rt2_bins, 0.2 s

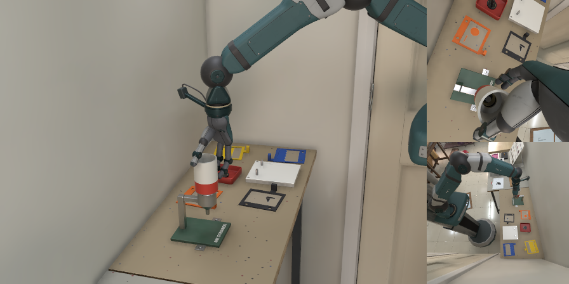R 571 359 190, 10 59 -80, -14 -79 -60, 88, tips 15 -5 124, 24 98 126, 7 98 125. Camera -66 1324 743, 50 -78 -39, -85 -52 -4

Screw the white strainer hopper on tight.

0 129 128 128 128 127 204 21 128 128 128 128 128 128 128 128 128
